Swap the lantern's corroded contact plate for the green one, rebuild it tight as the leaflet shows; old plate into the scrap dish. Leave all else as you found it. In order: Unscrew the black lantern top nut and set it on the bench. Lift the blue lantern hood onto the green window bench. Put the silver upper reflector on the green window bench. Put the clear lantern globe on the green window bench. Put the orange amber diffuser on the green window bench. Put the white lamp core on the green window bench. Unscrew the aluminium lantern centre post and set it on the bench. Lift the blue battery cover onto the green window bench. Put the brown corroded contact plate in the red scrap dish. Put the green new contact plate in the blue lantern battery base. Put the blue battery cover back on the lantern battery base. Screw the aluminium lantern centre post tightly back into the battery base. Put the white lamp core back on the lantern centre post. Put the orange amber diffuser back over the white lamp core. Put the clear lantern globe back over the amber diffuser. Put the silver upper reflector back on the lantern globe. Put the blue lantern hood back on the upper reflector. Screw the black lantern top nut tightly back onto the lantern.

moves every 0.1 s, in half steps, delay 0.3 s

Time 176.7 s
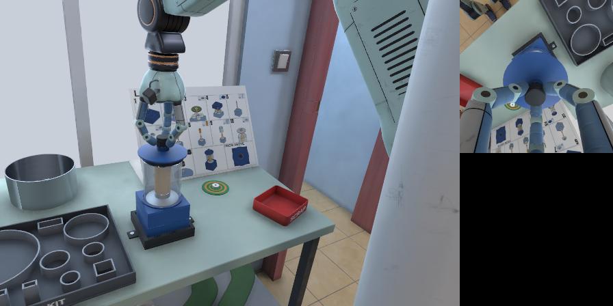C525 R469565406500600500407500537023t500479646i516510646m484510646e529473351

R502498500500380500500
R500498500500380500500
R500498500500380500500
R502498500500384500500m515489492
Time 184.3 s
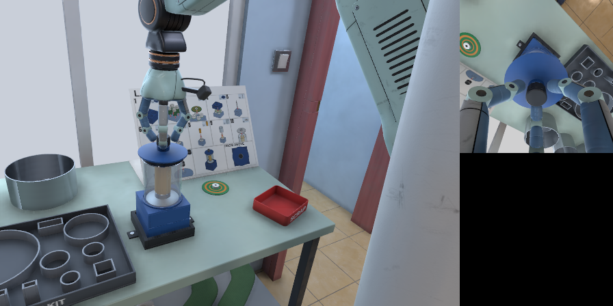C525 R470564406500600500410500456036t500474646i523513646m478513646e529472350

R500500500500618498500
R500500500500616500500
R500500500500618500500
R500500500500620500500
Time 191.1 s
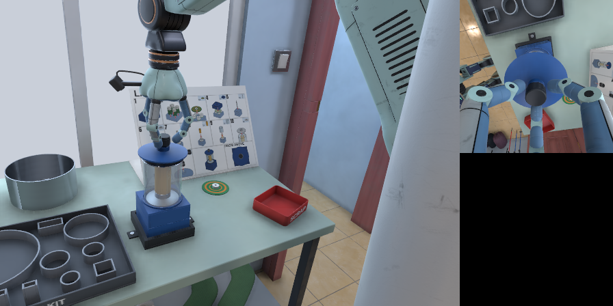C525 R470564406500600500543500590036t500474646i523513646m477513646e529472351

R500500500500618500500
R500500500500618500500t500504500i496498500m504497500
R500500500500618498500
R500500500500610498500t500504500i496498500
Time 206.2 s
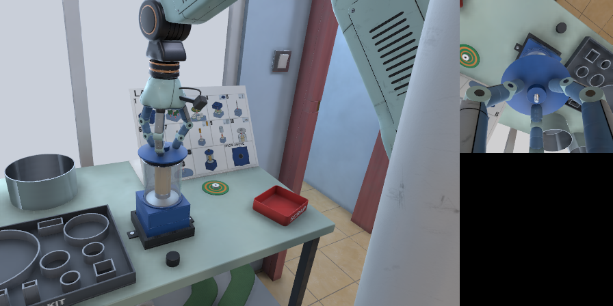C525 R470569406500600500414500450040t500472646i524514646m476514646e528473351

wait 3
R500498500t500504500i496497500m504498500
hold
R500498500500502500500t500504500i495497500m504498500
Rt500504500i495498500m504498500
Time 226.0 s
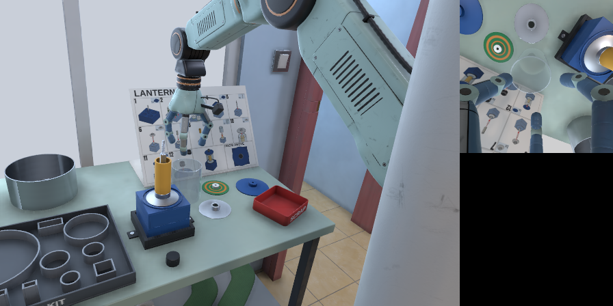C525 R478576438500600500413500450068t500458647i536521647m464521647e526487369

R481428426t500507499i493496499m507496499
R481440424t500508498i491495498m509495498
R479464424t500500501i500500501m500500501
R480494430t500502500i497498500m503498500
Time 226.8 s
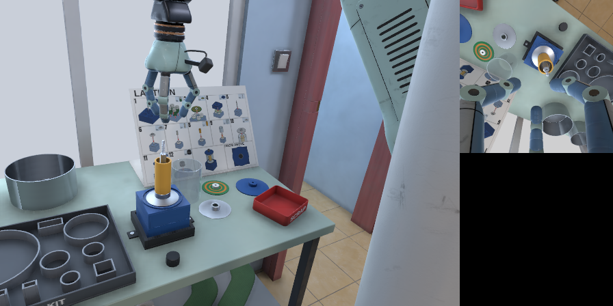C525 R470553408500600501413500450047t500467646i526515646m474515646e531471349

R500576498
R500566500t500506500i496497500m505497500
R500550500
R500528500t500506500i496497500
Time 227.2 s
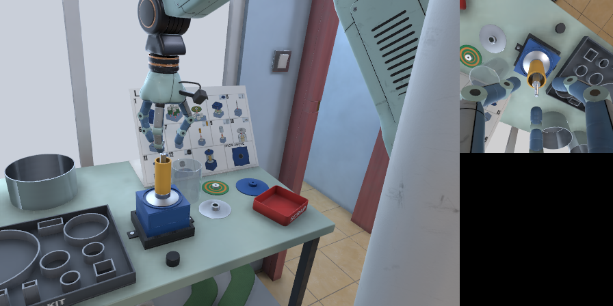C525 R470570406500600500413500450051t500466647i529517647m471517647e527474352

R500512500t500506500i495497500m505497500
R500504500t500506500m505497500
Rt500506500i495498500m505497500
Rt500501500i495498500m501500500
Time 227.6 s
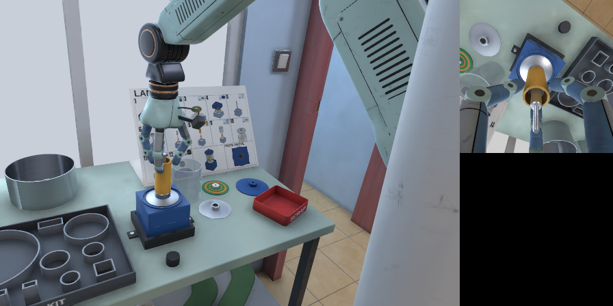C525 R470579406500600500413500450040t500473647i525514647m476514647e526476354

Rt500504498i496498498m504498498
Rt500507497i492495496m509495496
R500498500m510494496
R500488500
R500472500m508495496
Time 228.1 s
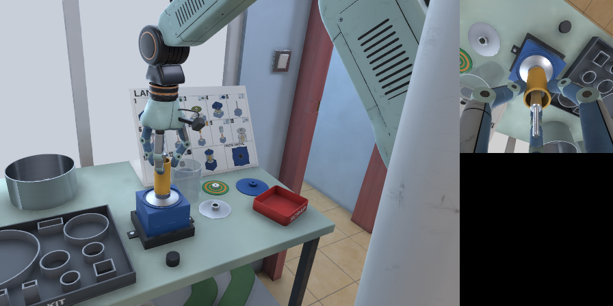C525 R470580406500600500413500450033t500477647i522513647m478513647e526476354

R500450500
R500430500
R500420500
R500416500
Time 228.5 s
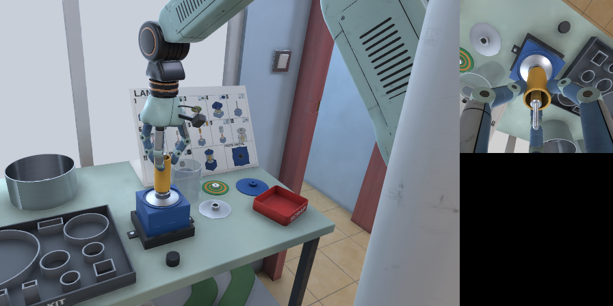C525 R470573406500600500413500450032t500477647i522512646m479512646e527474352

R500414500
R500418500t500508496i491495496m509494496
R504426498500498500500t500509496i490494496m510493496
R509444491500496500500t500510496i489494495m511493495
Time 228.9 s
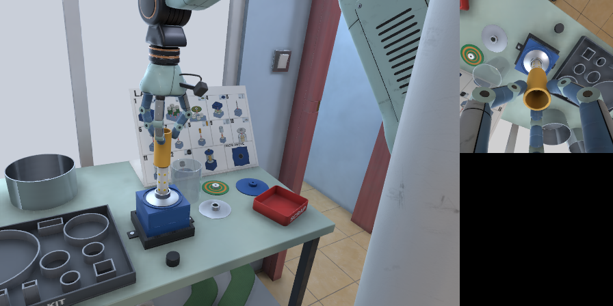C525 R470557406500600500413500450032t500477647i522512646m479512646e531470349

R523478477500492500500t500508497i491495496m509494496
R538518463500486500500t500506498i493495497m508495497
R547552456498484498500
R547572456498484498500t500507498
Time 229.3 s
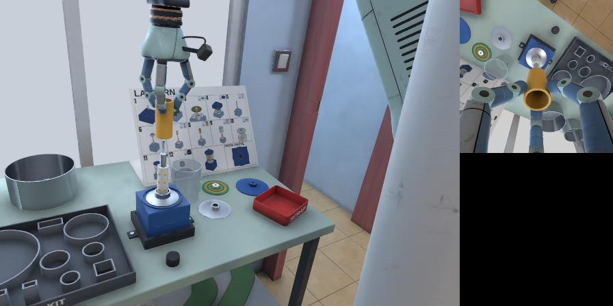C525 R471543404500600501414500449032t500477646i521512646m479512646e535467345

R542582461500484500500t500508497i491495496m509494496
R538586463500484500500t500509497i490494496m510493496
R532592468500484500500t500510496m511493495
R529594472500482500500
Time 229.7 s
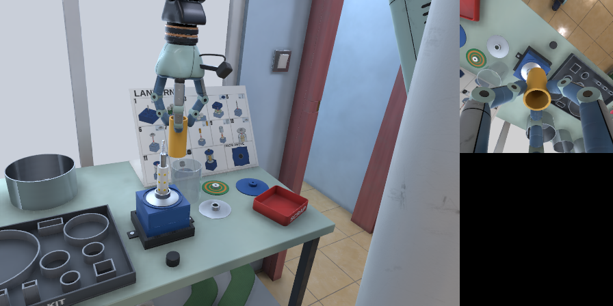C525 R481556395500600500421500439032t500477647i521512646m479512646e541463340

R523598477500482500500
R518600484500484500500
R513596488500490500500
R507594493500494500500
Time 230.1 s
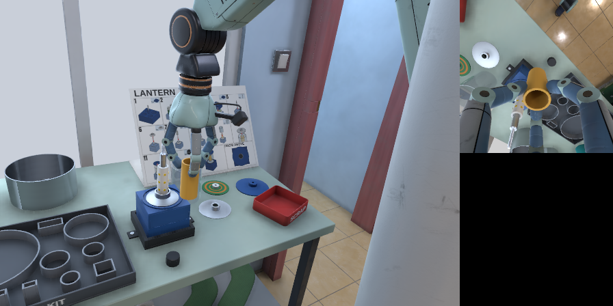C525 R489579388500600500431500427032t500477647i521512646m479512646e539464341

R504582498
R502564500
R502546500
R500526500t500507498i492495497m508495497
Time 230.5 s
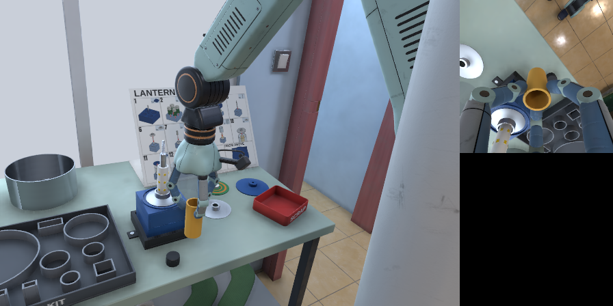C525 R490600386500600500435500424032t500477646i521512646m479512646e531471349

R500510500t500502499i497498499m503498499
R500504498t500499500i501501500m499501500
Rt500497500i503502500m497502500
R500500500t500495500i504503500m496502500
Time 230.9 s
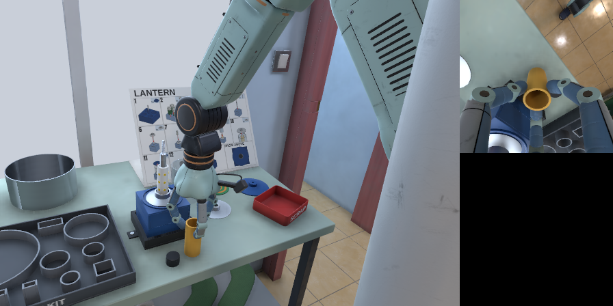C525 R490606386500600500435500424032t500477647i521512646m479512646e528474352

Rt500489500i508505500m492505500
Rt500492500i506503500m494503500
hold
Ri501500500
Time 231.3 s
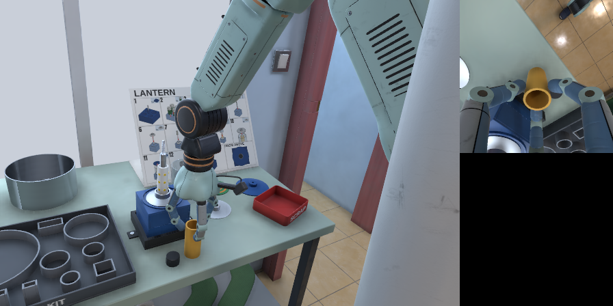C525 R490607386500600500435500424043t500471647i526515646m474515647e528474352

hold
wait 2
R500484500
R500462500t500506500i496498500m504498500
R498438502
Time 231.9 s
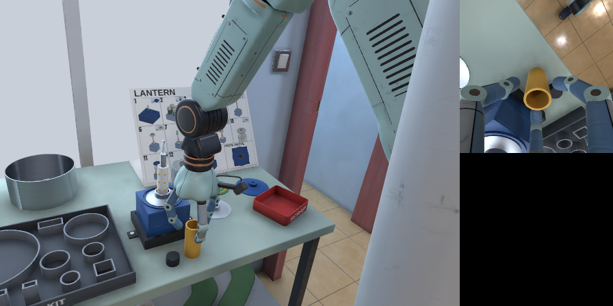C525 R490607386500600500435500424052t500466647i530517646m471517646e528474352

R495418505500502500500i496498500m504498500
R489406509500508500500t500502499m503499499
R484404516500514500500t500506498i493496498m507496498
R477406523500516498500t500502499i498499499m502499499
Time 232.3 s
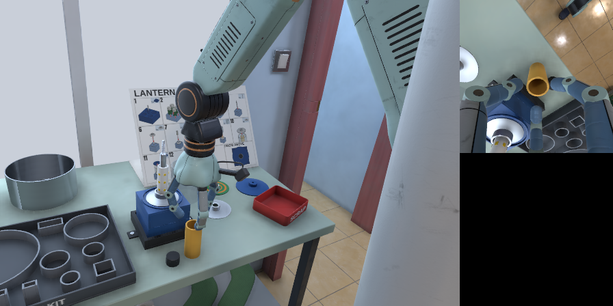C525 R490594387500600500435500424043t500471647i526515646m474515646e534468347

R469406530500518498500t500505499i495497498m505497499
R462410535498518500500t500497501i502501501m498501501
R458418537498518500500
R455424544500518500500
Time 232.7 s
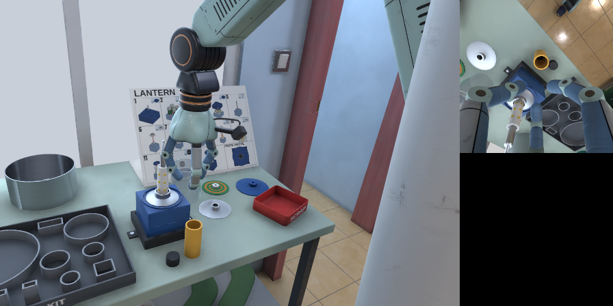C525 R484570393500600501425500434033t500476645i522512645m479512645e539464341

R449434548500518500500m498501501
R453468544500518500500
R460506537500516500500
R475542523500510500500
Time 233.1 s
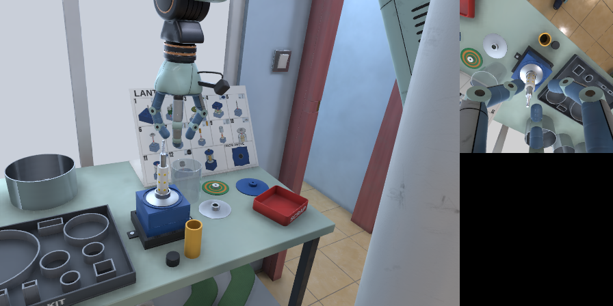C525 R476555401500600500418500443039t500472646i524514646m476514646e536466344

R489568511
R496576502
R500576500
R500574500
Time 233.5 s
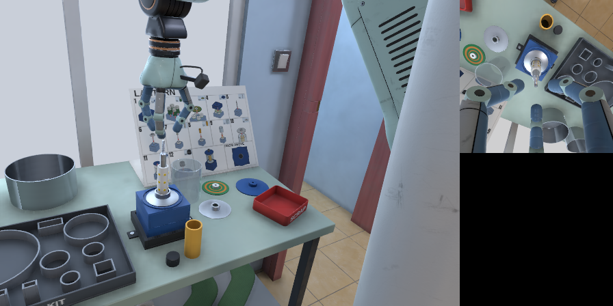C525 R470565406500600500414500450040t500472646i524514646m476514647e529472350

R500566500t500504500i496498500m504497500
R500548500
R502528500t500504500m505497500
R502512500t500504500i496498500m505497500
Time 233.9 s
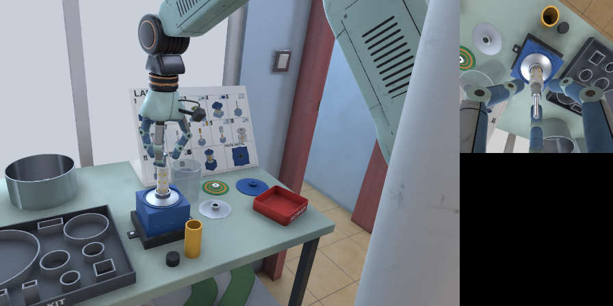C525 R470579406500600500414500449039t500473646i523513646m476514647e526476354

R500504500t500504500i496498500m505498500
Rt500504500i496498500m505497500
Rt500504500i496498500m505497500
Rt500504500i496498500m505497500
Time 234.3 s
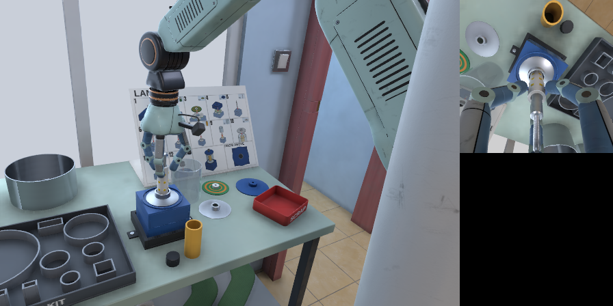C525 R470582406500600500414500450027t500478646i519511646m482510647e525477355

Rt500501500i499499500m502499499
R500498500t500503498i495497497m506497496
R500488500t500507497i491494495m510494494
R500472500t500509496i489494494m512493494
R500448500
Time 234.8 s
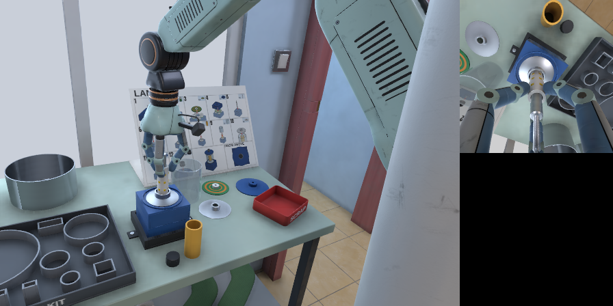C525 R470582406500600500414500450021t500481647i517510647m485509647e525477355

R500428500m511494495
R500420500
R500414500
R498412500
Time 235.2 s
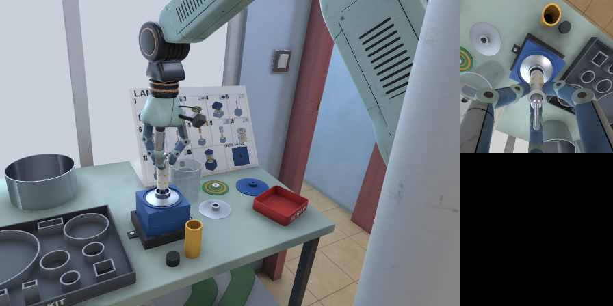C525 R470574406500600500414500450019t500482646i516509646m486508646e528474352

R498414500
R500422496
R499436490
R497468472
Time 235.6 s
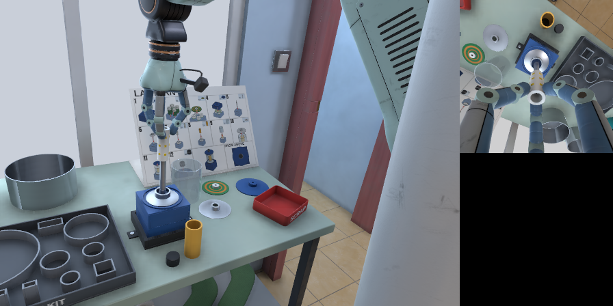C525 R470555406500600500414500450019t500482646i516509646m486508647e531470348

R497508454
R495544442
R495568436
R495582440
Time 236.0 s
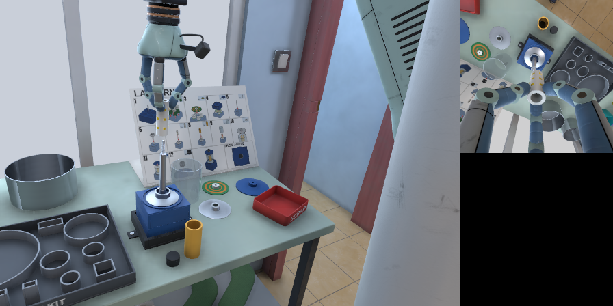C525 R469545402500600500414500450019t500482646i516509646m486508647e534467344

R495588444
R496592450
R497592458500502500500
R498598462
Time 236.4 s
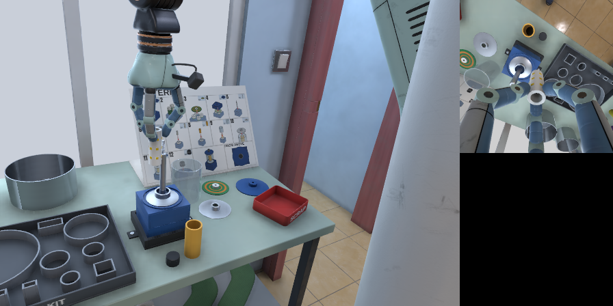C525 R468560388500600500414500450019t500482646i516509646m486508647e533466341

R498598468
R499600474
R500600482
R499590488
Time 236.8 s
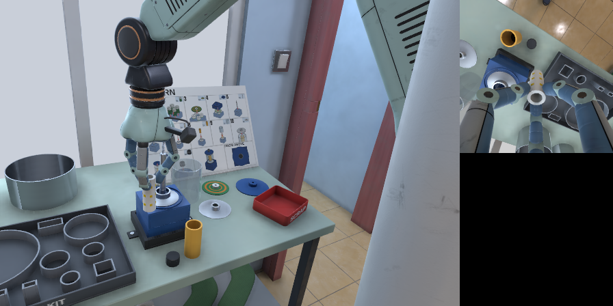C525 R467582379500600500413501450019t500482646i516509646m486508647e526470342

R499570494
R500546498
R502526500t500506498i493496497m508496496
R502512500t500502499i497498499m503499499
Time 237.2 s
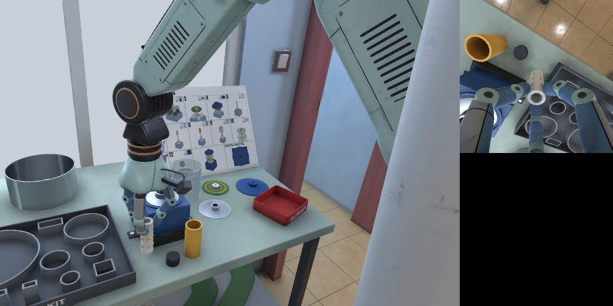C525 R467602376501600500413500450019t500482646i516509646m486508647e517477347

Rt500499500i501501500m499501500
R500500500t500497500i503502500m497502500
Rt500495500i504502500m496502500
Rt500491500i508505500m490506500
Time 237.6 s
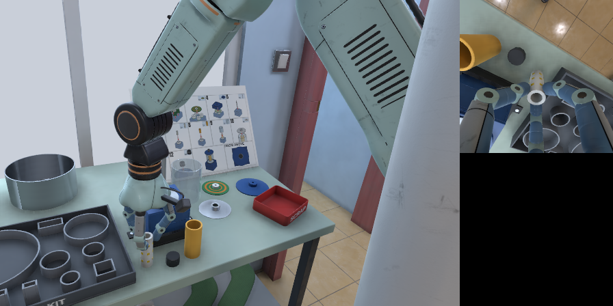C525 R467608376500600500413500450020t500481646i516509646m485508647e516479348

Rt500493500i506503500m492505500
Rt500496500m495503500
hold
hold
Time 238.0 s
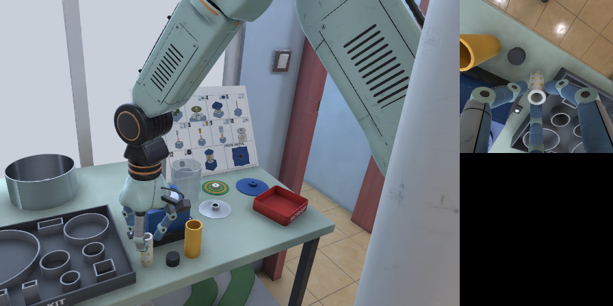C525 R467608376500600500413500450034t500474646i522513646m479512647e516479348

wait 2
R500482500
R500464500t500505500i496498500m505497500
R500448502500504500500
R500442502500512500500t500505500m505497500
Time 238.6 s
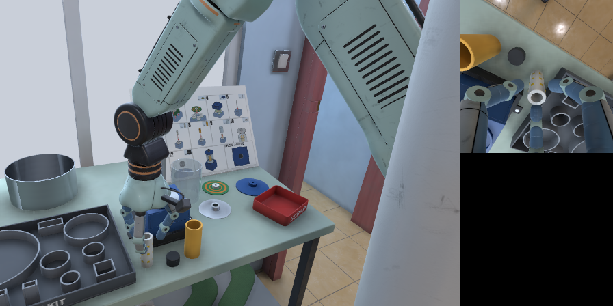C525 R467605376500600500413500450040t500472646i524514646m476514647e517478347

R499440506500532500500t500501500i499500500m502499499
R499444508500552500500t500506498i493496497m508495496
R499446512498574500500t500502500i498499500m501500500
R502444514498594500500t500507497i491495496m509495496
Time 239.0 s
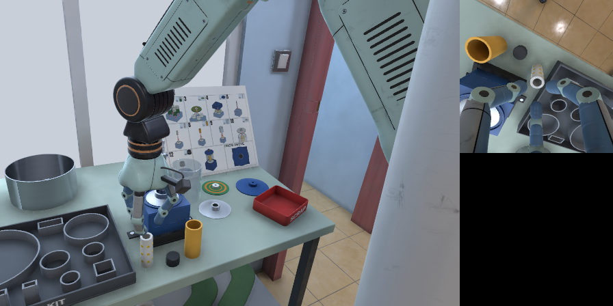C525 R467594376500600500408500461030t500477646i521512646m481511647e522473344

R502444516500604498500t500513494i484491491m517491491
R502446516500608498500t500498501i502501501m497502501
R500448518500608500500
R501448522500610500500
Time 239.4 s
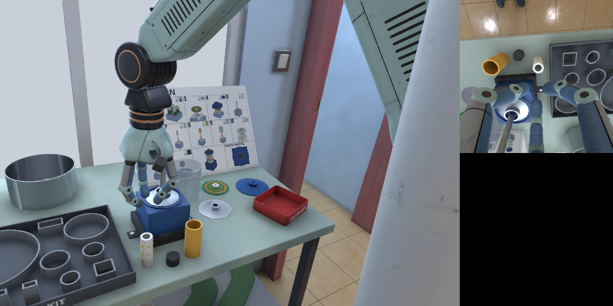C525 R467581379500600500404500527011t500485643i512507642m490506642e528469342

R501448524500610500500
R503448524500612498500m498501501
R503450524500612498500i500500501
R501450526500610500500
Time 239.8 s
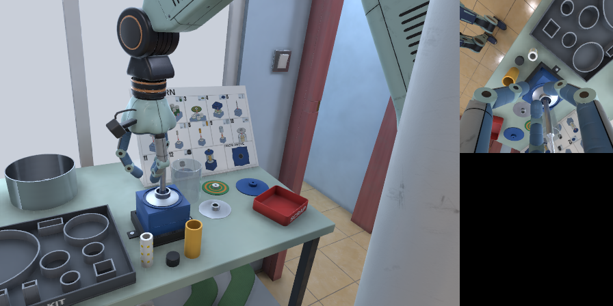C525 R468570384499600500455500589025t500479646i518510646m482510646e531467341

R501452528500608500500
R502452532500608500500
R502454534500610500500
R502458534500608498500
